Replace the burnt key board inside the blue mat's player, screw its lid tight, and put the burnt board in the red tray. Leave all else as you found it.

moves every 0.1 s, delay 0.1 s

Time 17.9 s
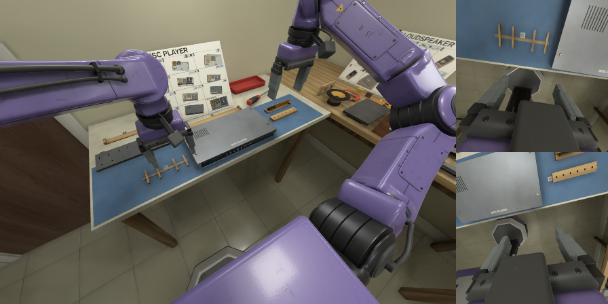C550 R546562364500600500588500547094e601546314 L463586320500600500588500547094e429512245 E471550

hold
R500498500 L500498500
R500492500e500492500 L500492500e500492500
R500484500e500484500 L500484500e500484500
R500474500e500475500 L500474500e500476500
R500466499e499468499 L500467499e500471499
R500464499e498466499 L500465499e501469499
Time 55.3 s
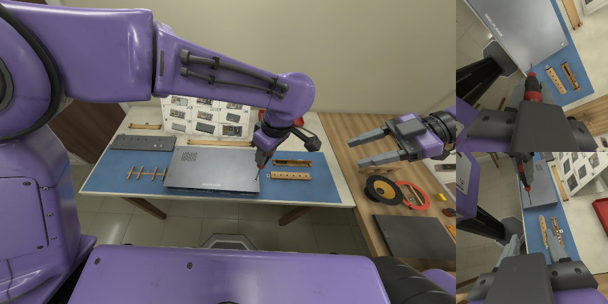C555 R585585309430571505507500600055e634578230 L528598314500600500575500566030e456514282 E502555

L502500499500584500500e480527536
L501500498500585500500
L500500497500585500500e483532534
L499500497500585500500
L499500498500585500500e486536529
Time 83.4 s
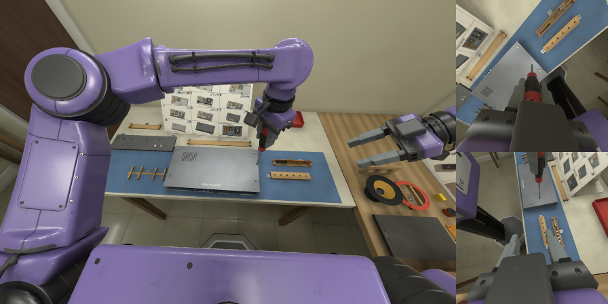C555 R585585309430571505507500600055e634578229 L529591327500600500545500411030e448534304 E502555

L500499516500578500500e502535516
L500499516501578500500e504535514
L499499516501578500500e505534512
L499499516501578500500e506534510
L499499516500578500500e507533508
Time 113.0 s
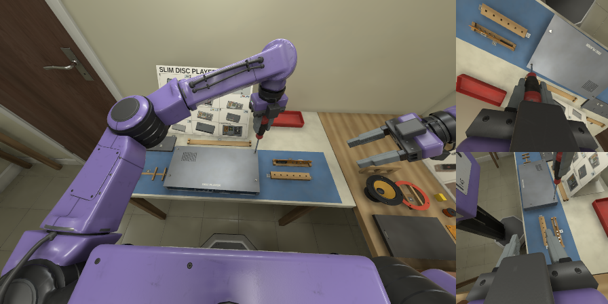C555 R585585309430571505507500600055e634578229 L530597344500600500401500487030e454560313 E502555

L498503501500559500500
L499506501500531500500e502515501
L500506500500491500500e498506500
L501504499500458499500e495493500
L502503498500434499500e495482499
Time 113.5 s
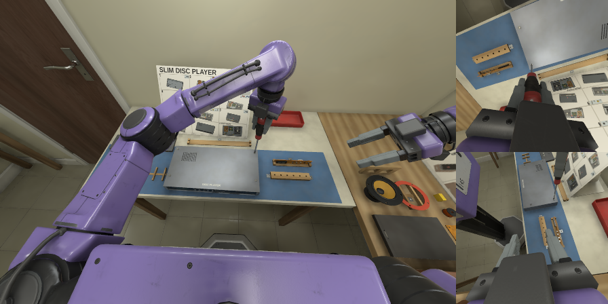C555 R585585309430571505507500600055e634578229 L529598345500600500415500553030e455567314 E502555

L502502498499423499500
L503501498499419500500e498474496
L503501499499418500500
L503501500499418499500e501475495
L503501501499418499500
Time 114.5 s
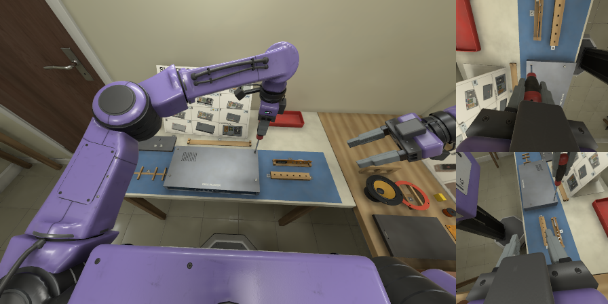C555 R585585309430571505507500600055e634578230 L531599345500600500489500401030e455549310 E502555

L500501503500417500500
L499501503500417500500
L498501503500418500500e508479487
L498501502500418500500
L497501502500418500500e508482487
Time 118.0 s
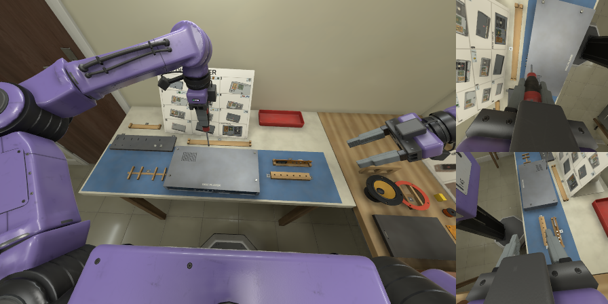C555 R585585309430571505507500600055e634578229 L480591348501600500483501402030e410546304 E502555

L447499502500579500500
L446500502500579500500
L446500502500579501500e470532486
L446500503500578501500
L450501503500574501500
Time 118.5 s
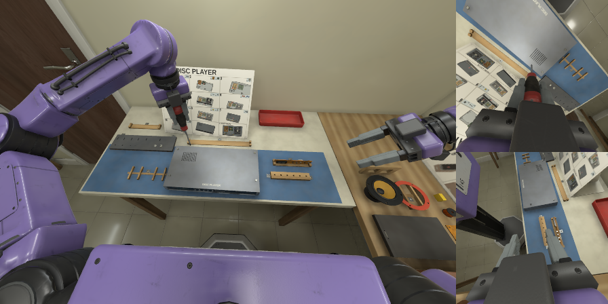C555 R585585309430571505507500600055e634578229 L460591349501600500407501464030e397559300 E502555

L455503503500566501500
L466507502500550500500e484515487
L478510501500534500500
L488510501
L495508500
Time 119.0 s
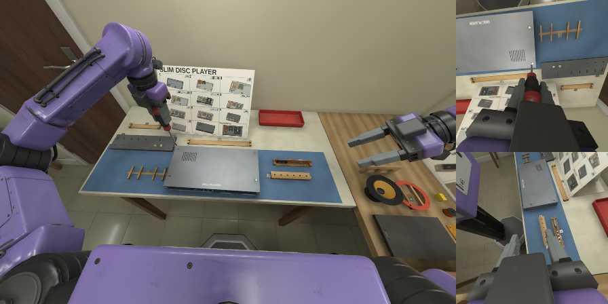C555 R585585309430571505507500600055e635578230 L445592350501600500407500536030e389567295 E502555

hold
L500502500
hold
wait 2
L501505502
L501510504
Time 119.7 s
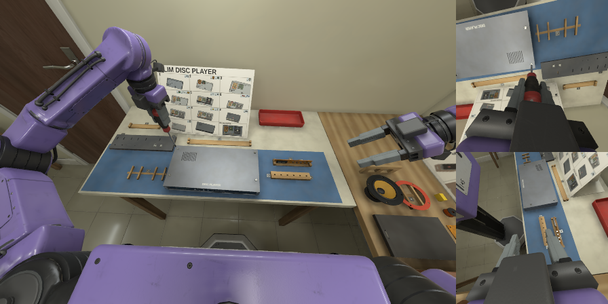C555 R585584309430571505507500600055e634578230 L445594350500600500408500540030e388568295 E502555

L501513504500501500500
L501512503
L501511501
L501510500500496500500
L501507499500475500500
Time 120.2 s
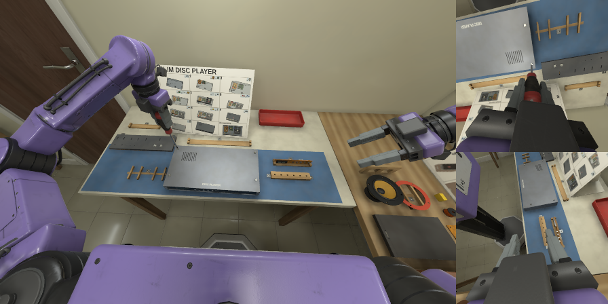C555 R585584309430571505507500600055e634578230 L445598351501600500409501541030e389570295 E502555

L501504499500451500500e497492497
L502503499500430500500e497486496
L502503499500420500500
L502503500499415500500
L502503501499414500500e499480496
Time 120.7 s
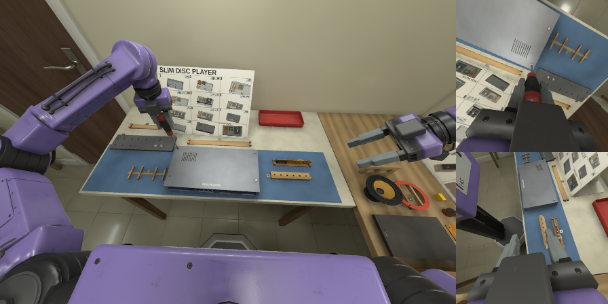C555 R585585309430571505507500600055e634578230 L446600351500600501404500473030e388568294 E502555

L502503501499414499500
L502503502499414499500e501484498
L502503502500414499500
L502503503499413499500
L501503503500413499500e502483497
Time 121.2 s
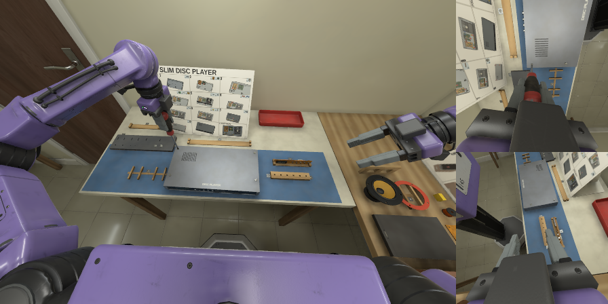C555 R585585309430571505507500600055e634578230 L447600351500600501482501402030e388560293 E502555

L501503504500413499500
L500503504500414499500
L499503504500414499500e503483496
L498503504500414499500e502484495
L497503503500413499500e502484495
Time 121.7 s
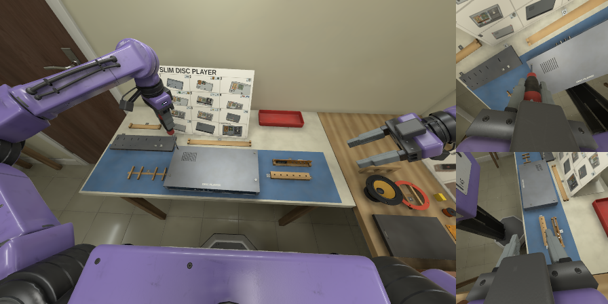C555 R585585309430571505507500600055e634578230 L447599352500600500581500442030e389552292 E502555

L497503503500413500500
L497503502500413500500e503482494
L497503501500414500500
L496503501500414500500e504482493
L496503500500414500500e505480492
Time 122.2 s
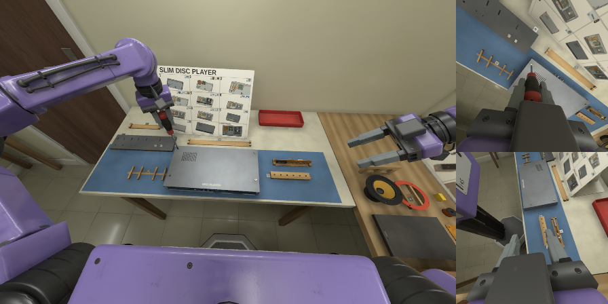C555 R585585309430571505507500600055e634578230 L446600353500600500592500538030e391545290 E502555

L497503500500418500500e506480492
L498503500500438500500
hold
L499503500500483500500
hold
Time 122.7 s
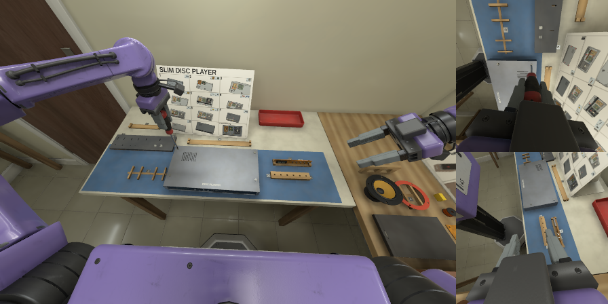C555 R585585309430571505507500600055e634578230 L445599353500600500522500598030e393538288 E502555

hold
hold
L499499501
L499496500500504500500
L500496501500525500500
L501496501501549500500e495512504
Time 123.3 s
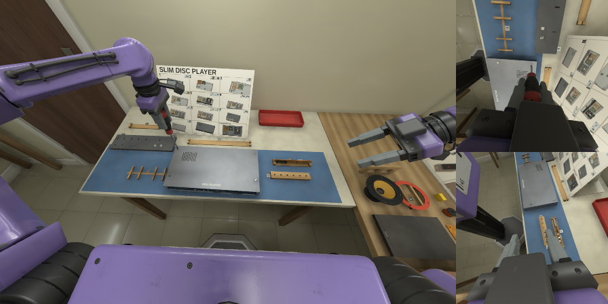C555 R585585309430571505507500600055e634578230 L445599353500600500519500598030e393538287 E502555

L502497501501569500500e493519507
L503499501500580500500
L503500501500583500500e494523508
L503500500500585500500
L503500499500585500500e495522507
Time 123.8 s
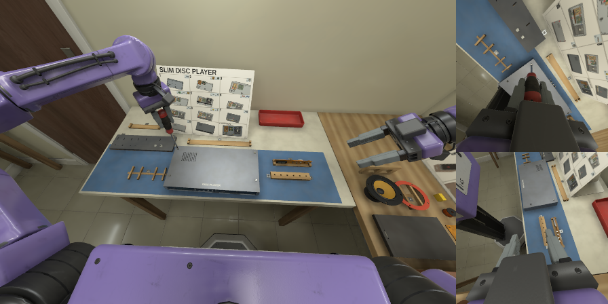C555 R585585309430571505507500600055e634578229 L446598353500600500584500554030e391544289 E502555

L503499498501586500500
L502500498501586500500e496521506
L502500498500586500500
L501500497500585501500e497520505
L501500497500585501500
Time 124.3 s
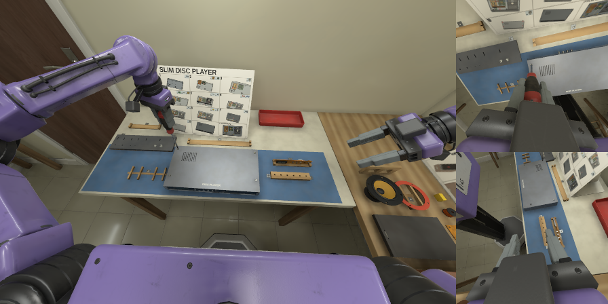C555 R585585309430571505507500600055e634578230 L447598352501600500585500448030e389551291 E502555

L500500497501585500500e497520504
L499500497501586500500
L498500497500586500500e497521503
L498500497500586500500
L497500497500585500500e499522504
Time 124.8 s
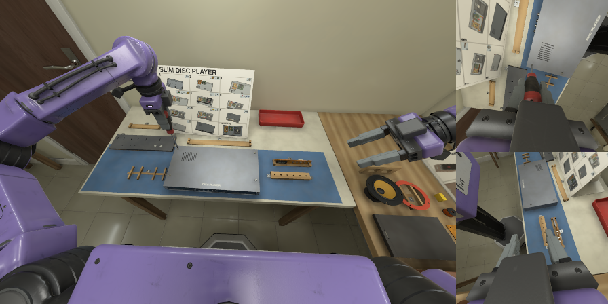C555 R585585309430571505507500600055e634578230 L447598351501600500501500400030e388558293 E502555

L497500498501585500500
L496500499501585500500
L496500500501586500500e501522504
L497499501500586501500e503522505
L497500501500582501500
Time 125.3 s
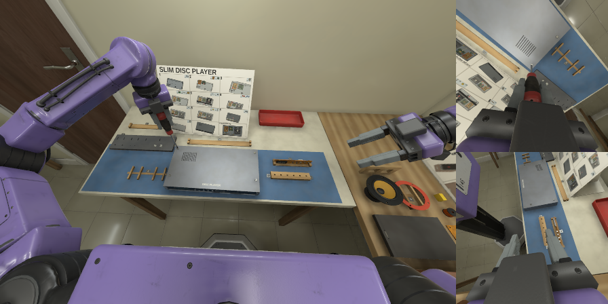C555 R585585309430571505507500600055e634578230 L446598351501600500406501465030e388566294 E502555

L498503501500561500500
L499506501500532500500
L500506500500491500500
L502504499500456500500e498493498
L502502498500432500500e497485496
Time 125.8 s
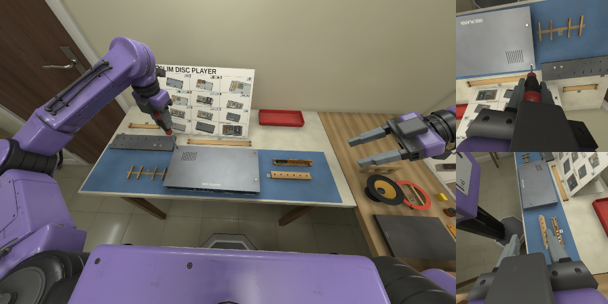C555 R585584309430571505507500600055e634578230 L445599351500600500406500534030e389571295 E502555

L503502499499420500500
L503502500499416500500e498480496
L503502501499414499500
L503502501499414499500e500481497
L503502502500414499500
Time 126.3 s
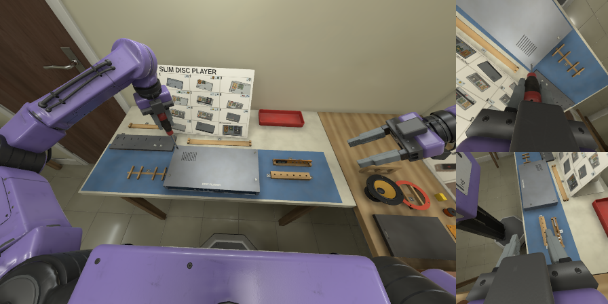C555 R585584309430571505507500600055e634578230 L446599351500600501412500452030e388565294 E502555

L502502502500414499500e501482497
L502502503499414499500
L501502504500413499500e501485497
L501502504500413499500
L500502504500414499500
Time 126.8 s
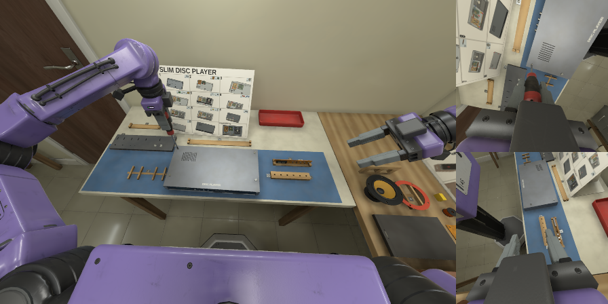C555 R585585309430571505507500600055e634578230 L447599352500600500516500401030e388557293 E502555

L499502504500414499500e502483496
L498502504500414499500e502483495
L498502503500413499500e502483495
L497502503500413500500
L497502502500413500500e503481493
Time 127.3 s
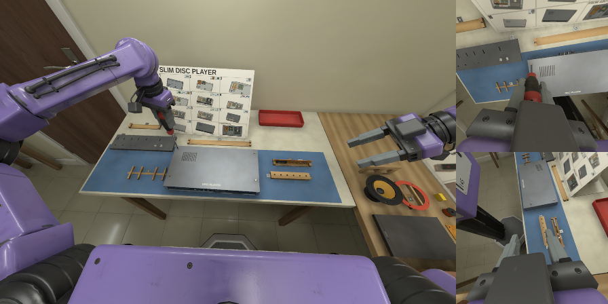C555 R585585309430571505507500600055e634578230 L447599353500600500596500472030e389551292 E502555

L497502501500414500500
L496502500500414500500e503481492
L496502499500414500500e504480492
L496502499500418500500e504481492
L497502499500439500500
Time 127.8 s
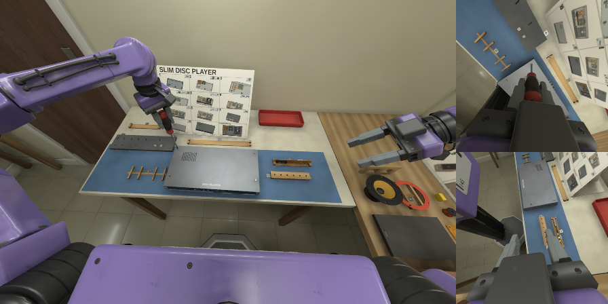C555 R585585309430571505507500600055e634578230 L446599353500600500567500575030e391543289 E502555

L498502500500463500500
L499503500
hold
hold
hold
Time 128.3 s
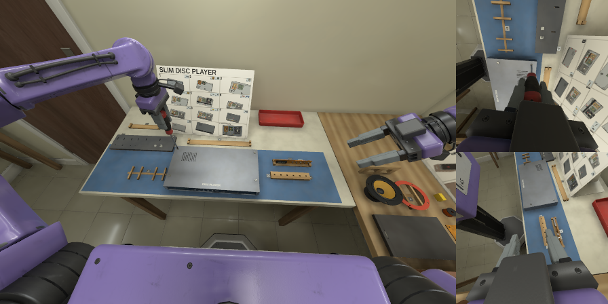C555 R585585309430571505507500600055e634578230 L445599352501600500519500598030e392539287 E502555

L500499500
L500496500500504500500
L500496501500525501500
L501495501500550501500e497512505
L502497502500570500500e495519508
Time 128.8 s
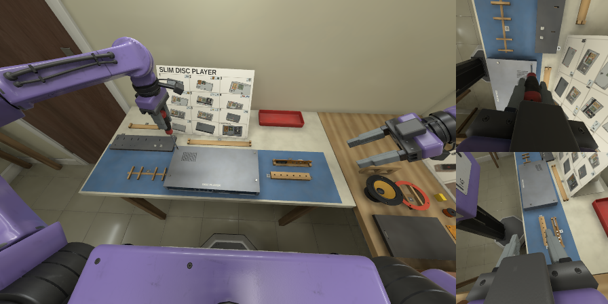C555 R585585309430571505507500600055e634578229 L445599352501600500523500597030e392539287 E502555

L503499502500580500500
L503500501500583500500e495522508
L504500500500585500500
L503500499500585500500
L503499499500586500500e496521506
